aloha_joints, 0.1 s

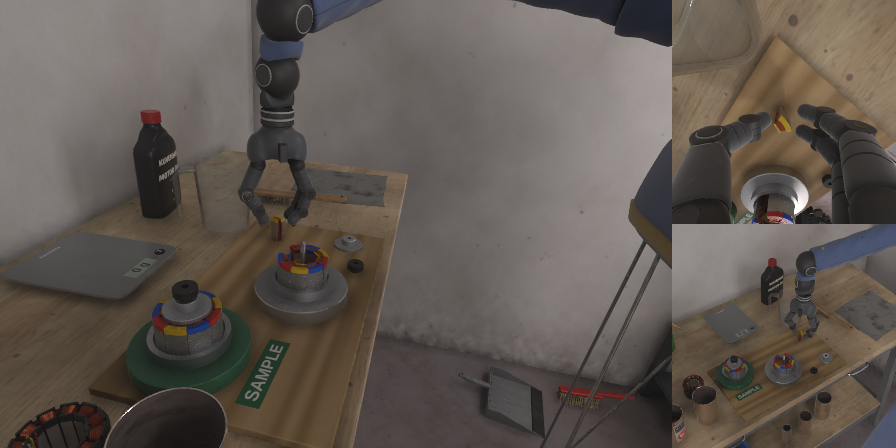R joints 104 26 -117 99 -68 9 -54, 780 -101 67, 0 0 -100, -80 -60 0, 33, tips 0 -28 177, 15 27 178, -15 27 178. Torso joints 762. Camera 494 572 399, 21 -88 -43, -96 -27 7
[1.819, 0.449, -2.035, 1.728, -1.190, 0.163, -0.950, 0.22, 0.000, -0.028, 0.177, 0.015, 0.027, 0.178, -0.015, 0.027, 0.178, 0.762]

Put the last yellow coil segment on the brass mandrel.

[1.819, 0.449, -2.035, 1.728, -1.189, 0.163, -0.950, 0.20, 0.000, -0.025, 0.177, 0.015, 0.024, 0.178, -0.015, 0.025, 0.178, 0.762]
